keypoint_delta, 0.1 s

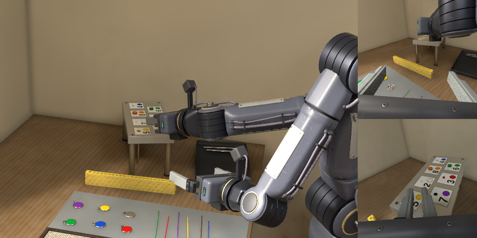R -31 603 1419, -63 31 72, 77 8 64, 13. L 76 620 1163, -53 17 83, 85 15 51, 110. Camera 760, 2 39 92, 100 -6 0

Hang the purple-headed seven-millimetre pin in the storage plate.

R534485516500512493501527487 L500500500500500500500500500
